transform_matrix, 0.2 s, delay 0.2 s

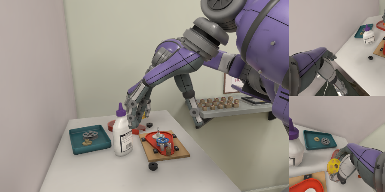R 530 -146 989, 1 0 -100, 88 -47 1, 49, tips 15 12 124, 23 77 125, 6 77 125, -11 43 56. L 458 285 1108, 0 0 -100, -98 20 0, 96, tips 15 12 123, 21 -106 124, 4 -106 125, -13 -107 122. Base. Camera 491 721 1261, 1 -97 -23, -100 0 -5
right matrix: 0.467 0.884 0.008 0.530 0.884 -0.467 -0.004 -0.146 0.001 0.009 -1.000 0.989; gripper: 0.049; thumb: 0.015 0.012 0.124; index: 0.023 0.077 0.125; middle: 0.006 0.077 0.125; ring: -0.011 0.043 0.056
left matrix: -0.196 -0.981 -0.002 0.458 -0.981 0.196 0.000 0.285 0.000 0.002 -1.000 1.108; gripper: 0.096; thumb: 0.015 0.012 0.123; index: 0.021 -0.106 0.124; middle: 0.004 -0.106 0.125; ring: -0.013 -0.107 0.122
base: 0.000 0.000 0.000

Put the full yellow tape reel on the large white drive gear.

right matrix: 0.382 0.924 0.003 0.468 0.924 -0.382 0.000 -0.092 0.001 0.003 -1.000 0.980; gripper: 0.035; thumb: 0.016 0.028 0.123; index: 0.023 0.070 0.125; middle: 0.006 0.068 0.123
left matrix: -0.196 -0.981 -0.001 0.458 -0.981 0.196 0.000 0.285 0.000 0.001 -1.000 1.108
